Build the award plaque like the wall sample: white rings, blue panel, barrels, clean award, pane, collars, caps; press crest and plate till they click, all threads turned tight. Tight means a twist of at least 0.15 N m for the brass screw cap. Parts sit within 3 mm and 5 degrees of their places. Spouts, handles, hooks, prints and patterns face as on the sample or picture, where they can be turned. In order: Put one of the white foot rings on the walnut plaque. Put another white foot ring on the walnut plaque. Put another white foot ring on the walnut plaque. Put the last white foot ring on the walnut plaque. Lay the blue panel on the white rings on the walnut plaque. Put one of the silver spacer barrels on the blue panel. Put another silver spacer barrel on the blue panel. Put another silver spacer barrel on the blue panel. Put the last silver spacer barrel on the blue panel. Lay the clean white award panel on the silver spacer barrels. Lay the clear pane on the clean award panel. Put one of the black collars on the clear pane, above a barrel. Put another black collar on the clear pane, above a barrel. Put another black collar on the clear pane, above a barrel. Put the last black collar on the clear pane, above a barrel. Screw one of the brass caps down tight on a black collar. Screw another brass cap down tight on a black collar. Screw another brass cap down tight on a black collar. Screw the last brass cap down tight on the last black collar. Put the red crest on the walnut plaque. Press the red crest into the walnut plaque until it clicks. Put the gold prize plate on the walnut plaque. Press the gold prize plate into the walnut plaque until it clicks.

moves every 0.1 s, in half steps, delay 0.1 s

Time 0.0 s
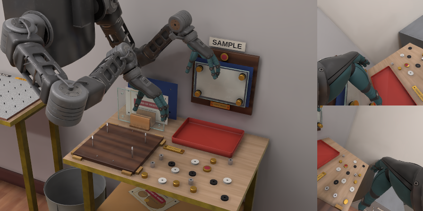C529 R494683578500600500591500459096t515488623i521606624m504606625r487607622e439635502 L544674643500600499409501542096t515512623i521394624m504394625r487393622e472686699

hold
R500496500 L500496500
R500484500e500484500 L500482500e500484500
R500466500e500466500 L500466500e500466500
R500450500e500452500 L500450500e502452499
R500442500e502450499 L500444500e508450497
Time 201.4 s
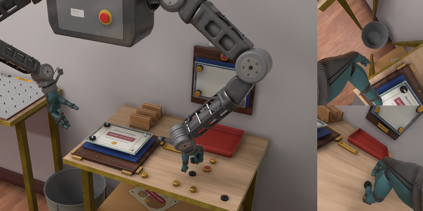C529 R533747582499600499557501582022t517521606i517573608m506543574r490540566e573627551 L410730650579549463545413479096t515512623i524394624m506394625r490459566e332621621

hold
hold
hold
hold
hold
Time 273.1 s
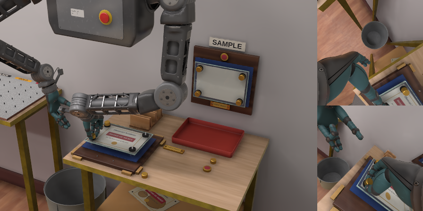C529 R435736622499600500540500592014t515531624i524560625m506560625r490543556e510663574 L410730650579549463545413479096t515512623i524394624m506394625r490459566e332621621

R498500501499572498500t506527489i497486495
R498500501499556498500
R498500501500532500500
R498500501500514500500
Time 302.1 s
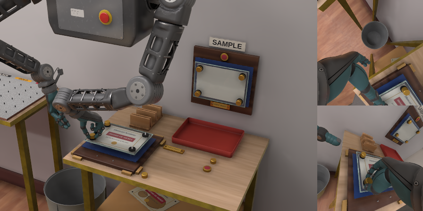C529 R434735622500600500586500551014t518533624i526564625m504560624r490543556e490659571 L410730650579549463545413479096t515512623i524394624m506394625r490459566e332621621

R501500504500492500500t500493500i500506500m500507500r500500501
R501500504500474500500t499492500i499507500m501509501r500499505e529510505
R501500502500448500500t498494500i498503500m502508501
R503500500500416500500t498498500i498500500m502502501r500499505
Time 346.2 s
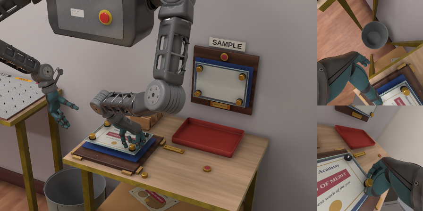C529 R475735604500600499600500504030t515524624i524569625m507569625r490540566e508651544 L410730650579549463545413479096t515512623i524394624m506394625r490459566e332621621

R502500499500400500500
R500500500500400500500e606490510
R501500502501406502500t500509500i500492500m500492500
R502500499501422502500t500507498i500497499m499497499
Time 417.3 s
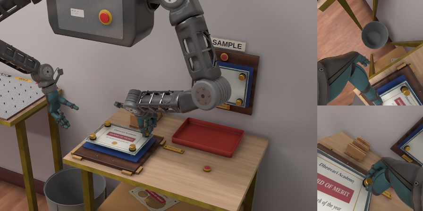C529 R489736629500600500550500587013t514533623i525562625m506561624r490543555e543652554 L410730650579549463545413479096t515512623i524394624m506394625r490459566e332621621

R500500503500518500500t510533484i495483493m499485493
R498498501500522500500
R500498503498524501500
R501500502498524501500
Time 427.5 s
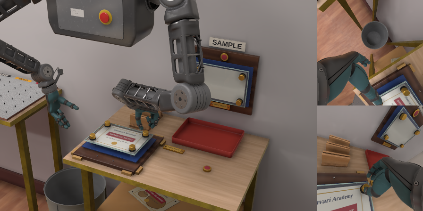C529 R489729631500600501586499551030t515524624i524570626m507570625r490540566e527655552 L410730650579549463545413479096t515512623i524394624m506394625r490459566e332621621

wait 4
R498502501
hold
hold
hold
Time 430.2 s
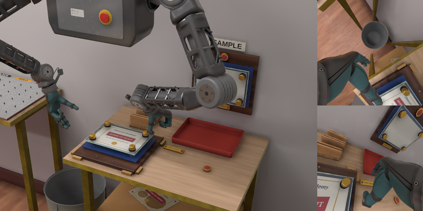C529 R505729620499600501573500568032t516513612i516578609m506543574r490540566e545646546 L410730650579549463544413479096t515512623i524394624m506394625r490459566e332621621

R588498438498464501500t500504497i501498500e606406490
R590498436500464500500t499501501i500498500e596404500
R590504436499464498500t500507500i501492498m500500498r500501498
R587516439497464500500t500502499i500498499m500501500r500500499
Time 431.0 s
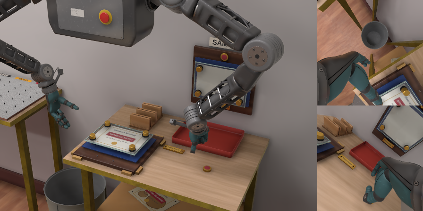C529 R539736596499600498531502595022t516521606i517572607m506543573r490540565e577614546 L410730650579549463544413479096t515512623i524394624m506394625r490459566e332621621

R562564455500466500500t500499500
R549550465497474500500
R532534476497484500500
R514516489
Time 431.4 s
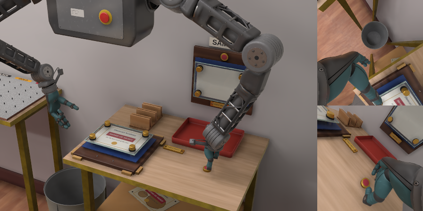C529 R551747588500600498510502599025t516519606i516575607m506543574r490540566e577615546 L410730650579549463545413479096t515512623i524394624m506394625r490459566e332621621

R505506496500498500500
R498500501
hold
hold
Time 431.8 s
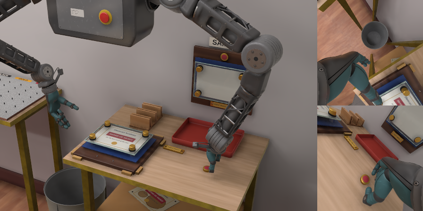C529 R552749587499600497508503600025t516519606i516575607m506543574r490540566e577616546 L410730650579549463545413479096t515512623i524394624m506394625r490459566e332621621

hold
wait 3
R496510508503500500500
R492520516
R491528517504502499500
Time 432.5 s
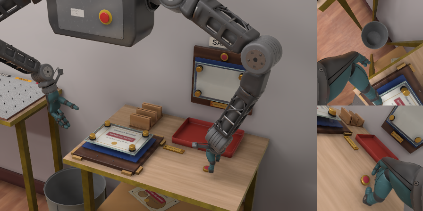C529 R551750588499600499509501600025t516519606i516575607m506543574r490540566e577616546 L410730650579549463545413479096t515512623i524394624m506394625r490459566e332621621

R494528512t501504500i501495500
R498524504
R498518501i501495500
Rt500502500i500495500
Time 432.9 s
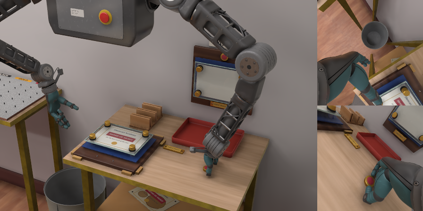C529 R550755590500600500509500600020t517522606i517571607m506543574r490540566e573622546 L410730650579549463545413479096t515512623i524394624m506394625r490459566e332621621

R500504500
Rt500503500i500496501
Rt500501500i500499500
Rt500503499i500498499m500500498r500500498
Rt500505498i500496498m500500497r500500497
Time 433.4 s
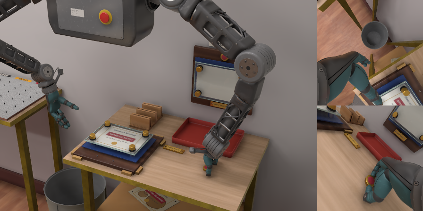C529 R550755591500600500509500600017t517523606i517568607m506543574r490540566e573623547 L410730650579549463545413479096t515512623i524394624m506394625r490459566e332621621

Rt500504499i501495499m500500497r500500497
Rt501505499i501493499m500500497r500500497
Rm500500497r500500497
hold
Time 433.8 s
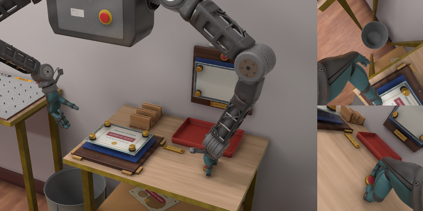C529 R550755591500600500509500600016t517525606i517568607m506543570r490541562e573623547 L410730650579549463545413479096t515512623i524394624m506394625r490459566e332621621

R499500498t500505499m500500497r500500497
R499492498
R492482506500496500500m500500497r500501497
R476468521500486500500
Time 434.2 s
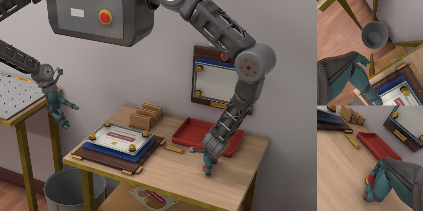C529 R550755590500600500509500600016t517525607i517568608m506543567r490541559e573623546 L410730650579549463545413479096t515512623i524394624m506394625r490459566e332621621

R456456538501478502500m500500497r500501498
R439444552500468500500
R431438561500464500500
R427434566500460500500m500502499r499501499
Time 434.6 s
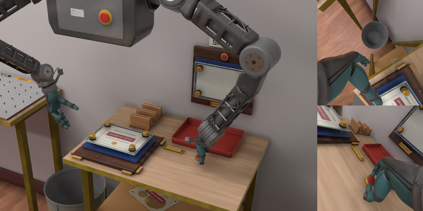C529 R540745598500600500492500600016t517525607i517568608m506543563r490542556e576618547 L410730650579549463545413479096t515512623i524394624m506394625r490459566e332621621

R424442568501460502500
R418454570500460500500e515510536
R413470574500460500500e512528549
R411484578500460500500e507544562
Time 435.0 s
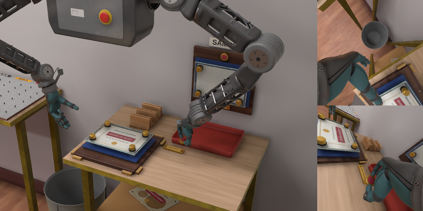C529 R524735612500600500466500594016t517525607i517567608m506545563r489543555e579617551 L410730650579549463545413479096t515512623i524394624m506394625r490459566e332621621

R410494576500460500500e503554576
R408498578500460500500
R410500579500460500500
R411500578500460500500
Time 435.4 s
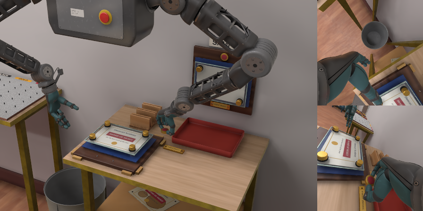C529 R506733627500600500441500581016t517525607i517567608m506545563r489543555e580627566 L410730650579549463545413479096t515512623i524394624m506394625r490459566e332621621

R413502577500462500500
R413504577498462501500e479532644
R414512576498462501500e468524653
R417526573500460500500e452516655
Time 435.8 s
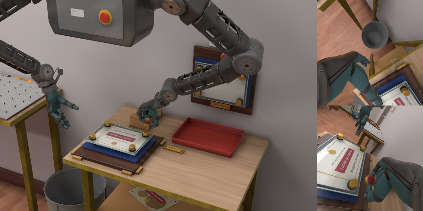C529 R488734642500600500422500562016t517525607i517567608m506545563r489543555e577636591 L410730650579549463545413479096t515512623i524394624m506394625r490459566e332621621

R426536561500464500500e443510637
R447534546500474500500e449504604
R471524527500484500500
R490512510
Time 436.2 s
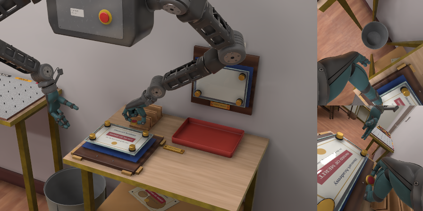C529 R475740653500600500410500544016t517525607i517567608m506545563r489543555e567638618 L410730651579549463545413479096t515512623i524394624m506394625r490459566e332621621

hold
hold
hold
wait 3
R496514495498500501500
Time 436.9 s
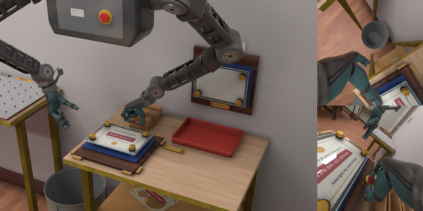C529 R475741654500600500409500542016t517525607i517567608m506545563r489543555e565638621 L410730650579549463545413479096t515512623i524394624m506394625r490459566e332621621

R494528492
R494534489498500501500
R496528491498500501500
R499522496
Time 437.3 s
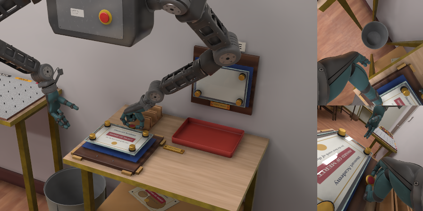C529 R474746652499600499409500542016t517525607i517567608m506545563r489543555e563640621 L410730650579549463545413479096t515512623i524394624m506394625r490459566e332621621

R499516498
R499514498
R500512500
R501508502
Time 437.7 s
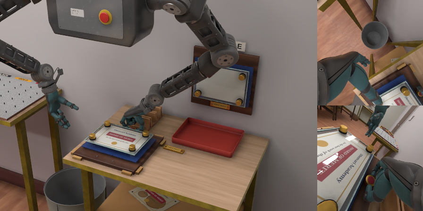C529 R474750652499600499409500542016t517525607i517567608m506545563r489543555e561642620 L410730650579549463545413479096t515512623i524394624m506394625r490459566e332621621

hold
hold
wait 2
Rt500503499i501496499
Rt500501500i500499500
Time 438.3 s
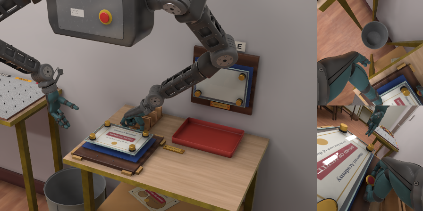C529 R474750652499600499409500542017t517525607i517568608m506545563r489543555e560642621 L410730650579549463545413479096t515512623i524394624m506394625r490459566e332621621

Rt500498500i500502500
Rt499496501i499503500
Rt499494499i499505499m500499502r500499502
Rm500499505r500499505
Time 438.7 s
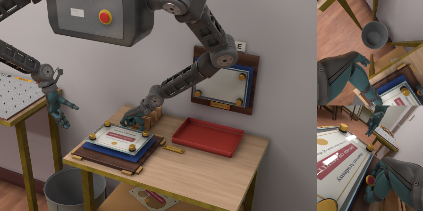C529 R474750652499600499409500542021t516522607i517570608m506545563r489543556e560642620 L410730650579549463545413479096t515512623i524394624m506394625r490459566e332621621

Rt500499499m500500506r501498507
Ri500501500m500500506r501498506
Rm500500505r500499505
Rm500499505r500500503
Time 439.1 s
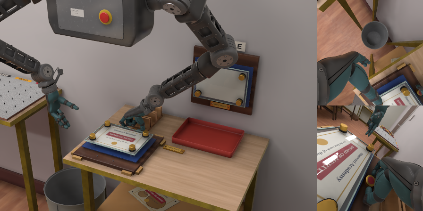C529 R474750652499600499409500542025t516520606i516574607m506545570r490540563e560642620 L410730650579549463545413479096t515512623i524394624m506394625r490459566e332621621

R500496500r500500502
R500488500
R500478500
R500472500
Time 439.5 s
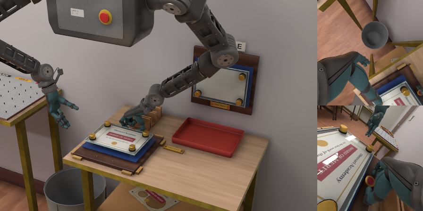C529 R474749652499600499409500542024t516520606i517574607m506544574r490540566e561642620 L410730650579549463545413479096t515512623i524394624m506394625r490459566e332621621

R500474500
hold
R500496500
hold
